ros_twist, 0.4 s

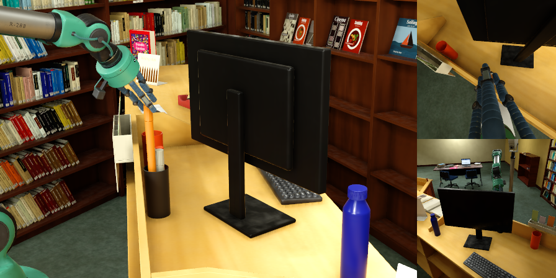R 554 -67 349, 66 1 -75, 38 -86 33, 29. Camera -573 -1125 723, 76 57 -30, 59 -80 -3

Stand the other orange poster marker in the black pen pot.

twist: {linear: {x: -0.011, y: 0.001, z: -0.175}, angular: {x: -0.01, y: -0.03, z: 0.00}}
gripper: {position: 0.019}
